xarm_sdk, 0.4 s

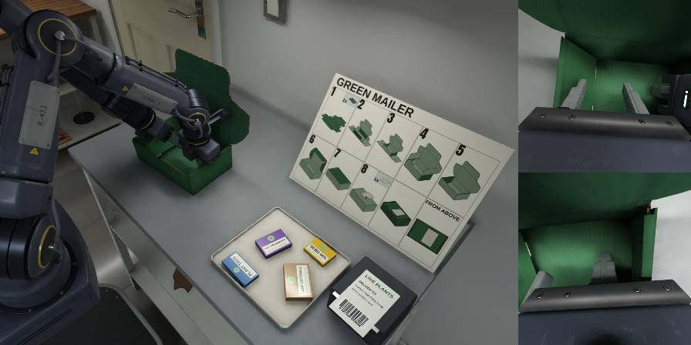R 525 -79 16, 12 15 -98, 8 -99 -14, 0. L 507 31 60, 54 5 -84, 9 -100 0, 60. Base. Camera 89 -736 711, 52 52 -68, 71 -70 1
right.set_servo_cartesian([524.8, -79.3, 15.8, -171.7, -7.8, 3.7])
right.set_gripper_position(0)
left.set_servo_cartesian([506.7, 31.5, 60.3, -179.8, -33.1, 5.3])
left.set_gripper_position(464)
base.move(0.0, 0.0, 0.0)

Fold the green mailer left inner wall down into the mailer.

right.set_servo_cartesian([524.6, -81.0, 1.4, -172.1, -7.8, 3.7])
right.set_gripper_position(9)
left.set_servo_cartesian([507.0, 36.0, 55.7, -178.6, -34.2, 5.2])
left.set_gripper_position(155)
